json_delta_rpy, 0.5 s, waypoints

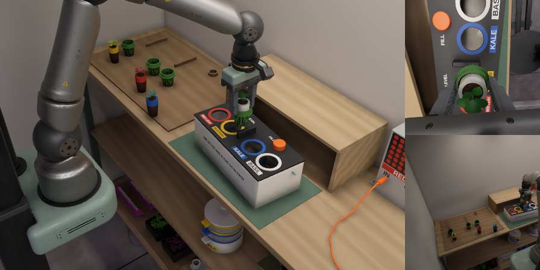R 479 -168 206, 0 0 -100, -100 0 0, 48. Base. Camera -201 -912 921, 46 62 -63, 80 -59 0

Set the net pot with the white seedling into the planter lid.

{"arm": {"position": {"x": -10.5, "y": -122.4, "z": -22.6}, "rotation": {"roll": -0.2, "pitch": 0.0, "yaw": 0.0}, "grip": 0.41}, "base": {"forward": 0.0, "left": -0.2, "turn_left": 0.0}}
